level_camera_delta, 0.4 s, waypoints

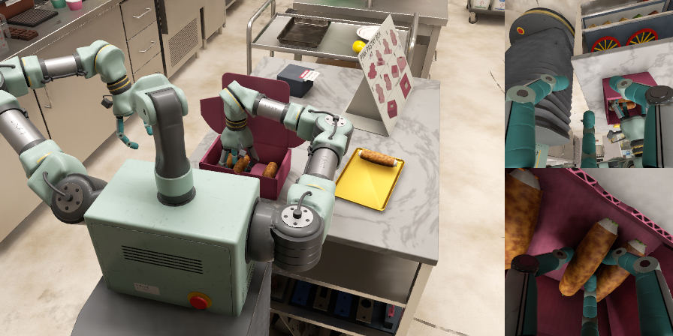R -45 837 1053, 0 100 0, -95 0 32, 36, tips 0 -30 146, 20 14 145, -20 14 145. L -293 708 1023, 33 94 -11, 0 11 99, 60, tips 0 38 146, 33 -19 147, -33 -19 147. Base. Camera 867, 0 62 78, 100 0 0

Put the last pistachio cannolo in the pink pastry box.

R500503500500500500519t500494500i512504502m488504502 L501500500500499500501t500500500i500500500m500500500 B500500500
